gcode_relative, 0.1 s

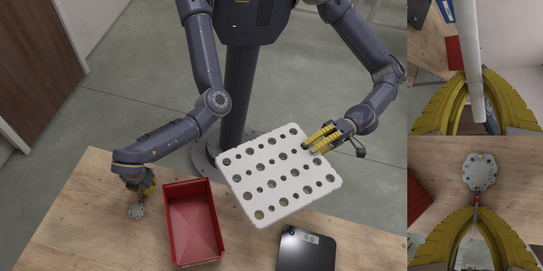R 654 -402 11, -9 3 -100, -30 -95 0, 3. L 624 121 191, 49 -87 0, 0 0 100, 24. Camera 1090 -209 992, -55 1 -83, 3 100 0

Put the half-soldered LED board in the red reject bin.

T1 G91 G1 X0.3 Y0.1 Z17.0 A0.0 B0.1 C1.9 S0.0
T2 G91 G1 X0.0 Y0.0 Z0.0 A0.0 B0.0 C0.0 S16.8
